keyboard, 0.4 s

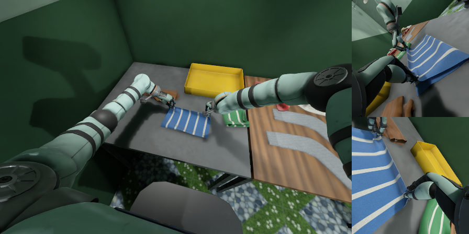R 160 567 413, -2 99 -10, -10 10 99, 0, tips 14 39 105, 19 45 106, 4 36 104. L -43 567 473, 24 97 -5, -95 25 18, 0, tips 7 -43 103, 16 -34 102, 0 -45 109. Base. Head 14 49. Camera 1382, -2 81 58, 100 3 0

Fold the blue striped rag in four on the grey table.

R> f2 w2 k1 L> a1 f2 w1 e1
